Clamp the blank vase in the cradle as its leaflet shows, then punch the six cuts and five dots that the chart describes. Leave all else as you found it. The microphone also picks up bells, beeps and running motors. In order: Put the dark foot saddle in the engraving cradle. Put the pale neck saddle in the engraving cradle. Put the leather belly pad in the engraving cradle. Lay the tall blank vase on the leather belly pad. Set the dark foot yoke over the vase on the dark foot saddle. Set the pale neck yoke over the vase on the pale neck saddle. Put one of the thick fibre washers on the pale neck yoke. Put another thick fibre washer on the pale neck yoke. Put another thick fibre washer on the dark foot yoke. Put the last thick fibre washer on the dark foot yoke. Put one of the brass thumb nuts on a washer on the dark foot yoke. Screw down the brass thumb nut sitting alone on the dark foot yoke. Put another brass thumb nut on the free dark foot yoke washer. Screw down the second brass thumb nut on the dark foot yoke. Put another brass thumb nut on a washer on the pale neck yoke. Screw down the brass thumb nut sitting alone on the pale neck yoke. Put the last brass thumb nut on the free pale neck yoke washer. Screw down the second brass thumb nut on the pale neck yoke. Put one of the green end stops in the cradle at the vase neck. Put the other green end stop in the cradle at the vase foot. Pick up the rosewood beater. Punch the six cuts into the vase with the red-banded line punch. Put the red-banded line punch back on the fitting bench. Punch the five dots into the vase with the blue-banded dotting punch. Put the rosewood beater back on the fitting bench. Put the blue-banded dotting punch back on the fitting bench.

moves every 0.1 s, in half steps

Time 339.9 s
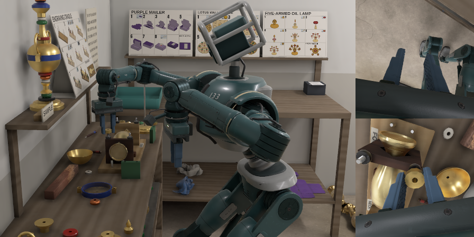C515 R433635691500600500412500453028e464587759 L500623574500600500476500597032e559594536

R500510500
R501506502
hold
R500500500
hold
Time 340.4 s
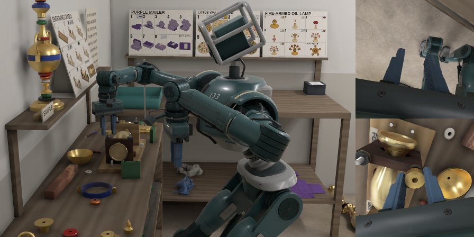C515 R433636691500600500412500453028e464587759 L500623574500600500476500597032e559594536

R499500498500500500514
R500500500500500500511
hold
hold
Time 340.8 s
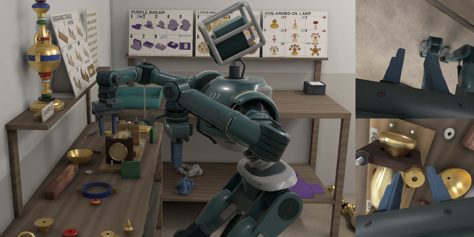C515 R433636691500600500412500453039e464588759 L500623574500600500476500597032e559594536

R500500500500494500500
R500500500500462500500
R500500500499426498500
R501500502499406498500
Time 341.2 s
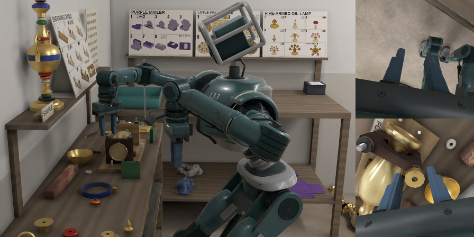C515 R433636691501600500433500426039e464588759 L500623574500600500476500597032e559594536

R501500502500404500500
R500500500500404500500
R500500500500404500500
R500500500500404500500
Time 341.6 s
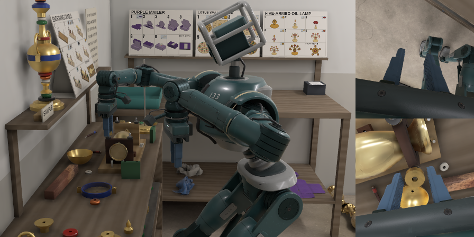C515 R433636691500600500495500400039e464590759 L500623574500600500476500597032e559594536

R501500502500404500500
R501500502500402500500
R498500501500404500500
R498500501500404500500
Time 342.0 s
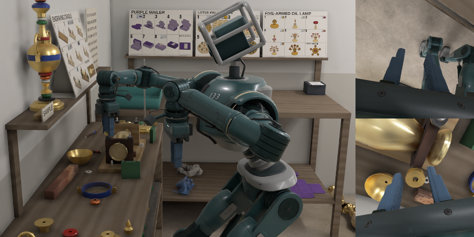C515 R433636692500600500561500420039e463592759 L500623574500600500476500597032e559594536

R500500500499426498461
R500500500500460500500
hold
hold
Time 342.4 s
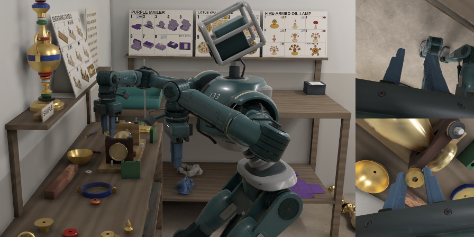C515 R433636691500600500579500439028e463593759 L500623574500600500476500597032e559594536

R500502500500500500500
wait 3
R500502500500522500500
R500502500500558500500
R500502500500586500500
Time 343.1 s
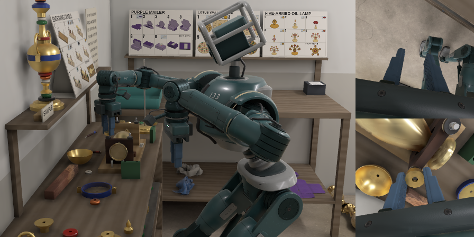C515 R433636691500600500567500426027e463593759 L500623574500600500476500597032e559594536

R500502500500596500500
R500502500500598500500
R500502500500598500500
R500502500500596500500
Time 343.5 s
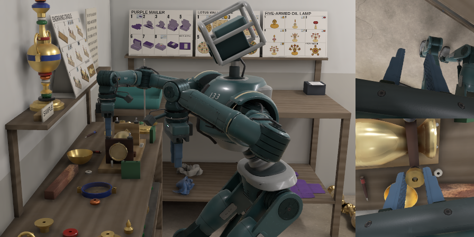C515 R434636691500600499504499400027e463593759 L500623574500600500476500597032e559594536

R499502498502596499500
R497502500502596499500
R498502501500596500500
R498502501501598502500
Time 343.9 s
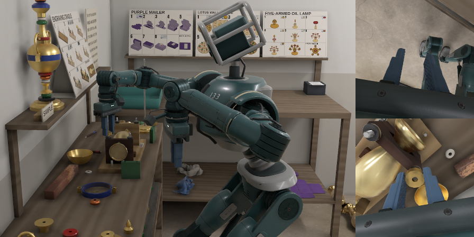C515 R433636691500600499439500421027e463592759 L500623574500600500476500597032e559594536

R498502501503596500500
R498502501500598500500
R498502501500598500500
R498502501502598499500
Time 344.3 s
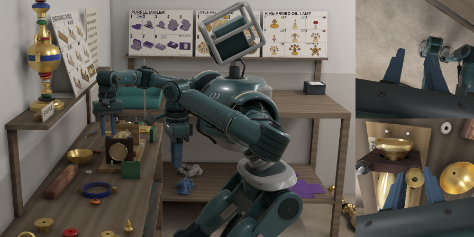C515 R433636691500600499402500478027e463592759 L500623574500600500476500597032e559594536

R498504501502596499500
R498504501502580499500
R498504501502542499500
hold
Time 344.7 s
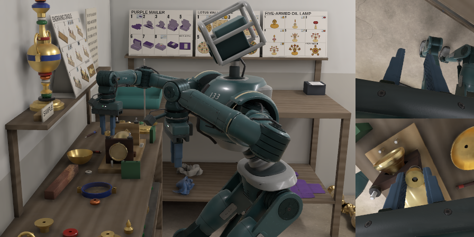C515 R433636691500600499405500530027e463592759 L500623574500600500476500597032e559594536

R500504503500502500500
hold
hold
R500500500
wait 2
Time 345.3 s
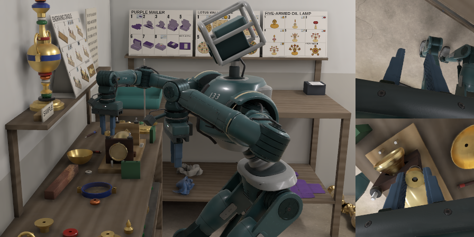C515 R433636691500600499405500532027e463592759 L500623574500600500476500597032e559594536

hold
R500500500500500500515
R500500500500500500512
hold
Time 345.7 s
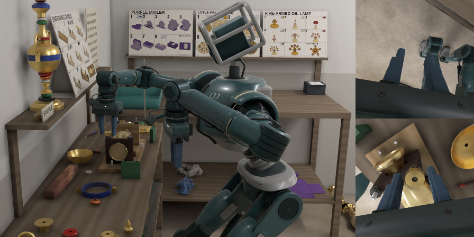C515 R433636691500600499405500532039e463592759 L500623574500600500476500597032e559594536

R500500500
R500500500500486500500
R501502502500446500500
R501502502500408500500
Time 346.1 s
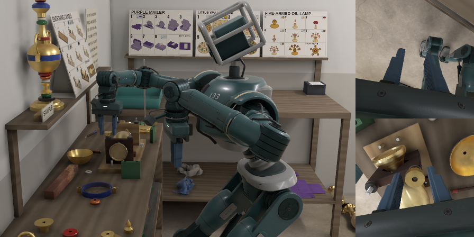C515 R433636691500600499400500507039e463592759 L500623574500600500476500597032e559594536

R501502502500390500500
R500500500500388500500
R500500500500388500500
R500500500500390500500e500500500
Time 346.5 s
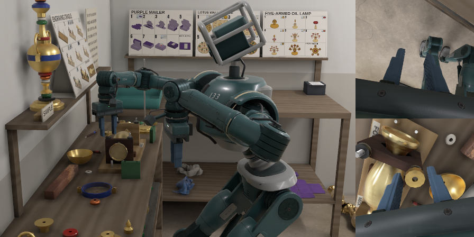C515 R433636691500600500425500434039e463594759 L500623574500600500476500597032e559594536

R501500502500390500500
R501500502500388500500
R501500502500388500500
R500500500500388500500
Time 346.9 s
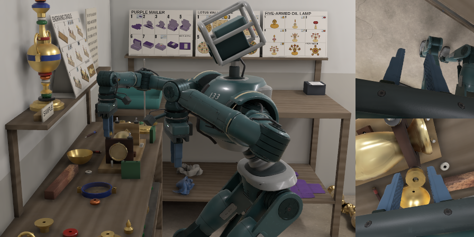C515 R433636691500600500495500400039e463595759 L500623574500600500476500597032e559594536

R500500500500388500500
R500500500500388500500e500500500
R500500500500388500500
R498500501500400500500
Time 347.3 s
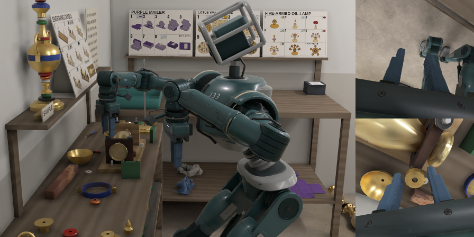C515 R433636691500600500568500427039e463595759 L500623574500600500476500597032e559594536

R498502501500442500500
hold
R501500502
R500500500500500500461
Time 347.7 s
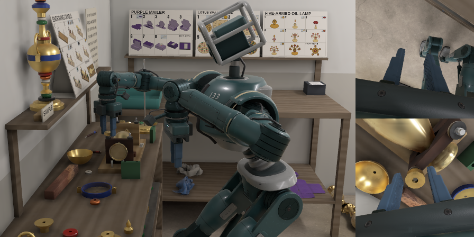C515 R433636692500600500579500439039e463596759 L500623574500600500476500597032e559594536

R500500500
hold
hold
R500500500500514500500
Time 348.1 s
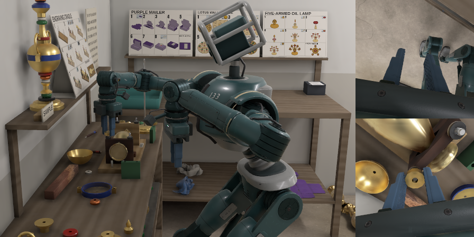C515 R433636692500600500579500439028e463596759 L500623574500600500476500597032e559594536

R500500500500554500500
R500500500500592500500
R500500500500608500500e501492502
R500500500502610499500
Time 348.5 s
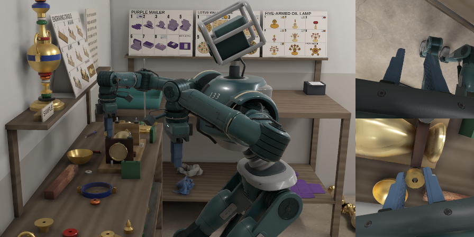C515 R434636691500600499527500404028e463595759 L500623574500600500476500597032e559594536

R500500500502612499500
R500500500500610500500
R500500500501612502500
R500500500501614502500e500488497
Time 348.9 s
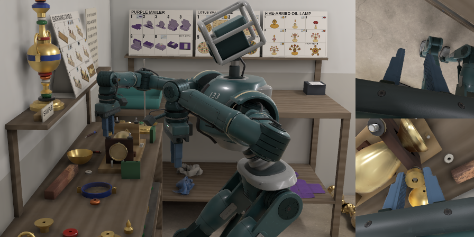C515 R434636691500600500450500414028e463595759 L500623574500600500476500597032e559594536

R498500501500612500500
R498498501500612500500
R498498501502610499500
R498498501502612499500
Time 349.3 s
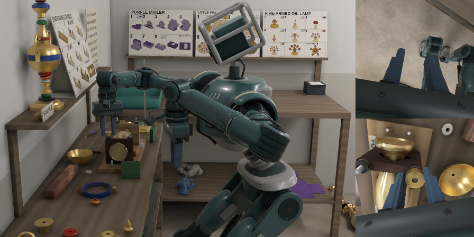C515 R433636691500600500403500476028e463593759 L500623574500600500476500597032e559594536

R498498501500612500500
R500498503500598500500
R500498503500558500500
R500498503502522499500
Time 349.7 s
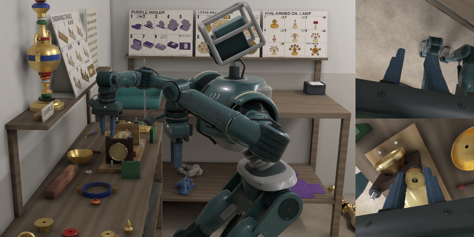C515 R433636691500600499405500531028e463593759 L500623574500600500476500597032e558594536

hold
hold
R500498503500498500514
R500498503500498500511
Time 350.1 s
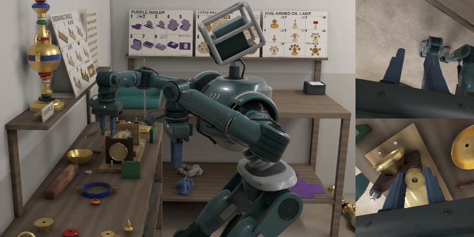C515 R433636691500600500405500532033e463593759 L500623574500600500476500597032e558594536

hold
hold
R502500499500486500500
R502500499500446500500e500498500
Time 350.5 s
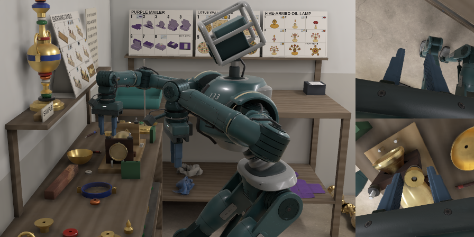C515 R433636691500600499403500524039e463593759 L500623574500600500476500597032e558594536

R502500499500410500500
R502500499500392500500
R500502500500390500500
R501500502500386500500
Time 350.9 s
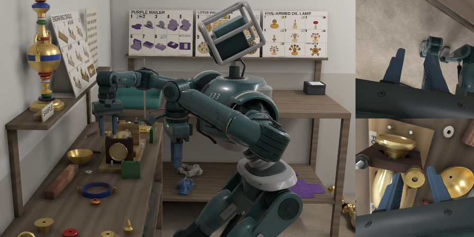C515 R433636691500600500414500449039e463594759 L500623574500600500476500597032e559594536

R501500502500388500500e500500500
R501500502500390500500
R500500500500388500500
R500500500500390500500
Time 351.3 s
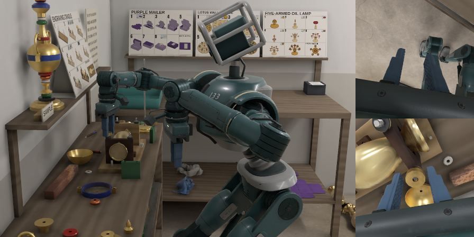C515 R433636691500600500476500403039e463594759 L500623574500600500476500597032e559594536

R500500500499390498500
R500500503499390498500
R500500503500388500500e501496502
R500500500500390500500
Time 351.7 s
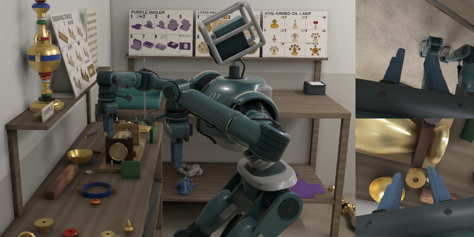C515 R433636692500600500553500415039e463595759 L500623574500600500476500597032e559594536

R500500500500402500500
R500500500500442500500
hold
R500500500500498500500
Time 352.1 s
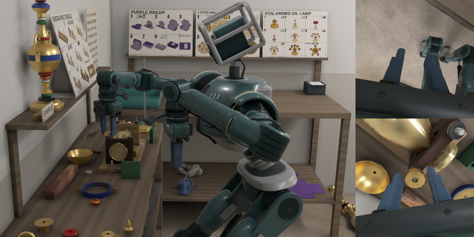C515 R433636692500600500579500439039e463595759 L500623574500600500476500597032e559594536

R500500500500500500461
hold
hold
hold
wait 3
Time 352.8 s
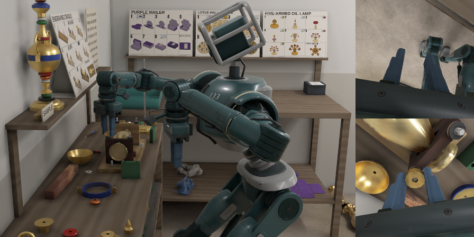C515 R433636692500600500579500439028e463595759 L500623574500600500476500597032e559594536

hold
R500500500500514500500
R500500500500554500500
R500500500500590500500
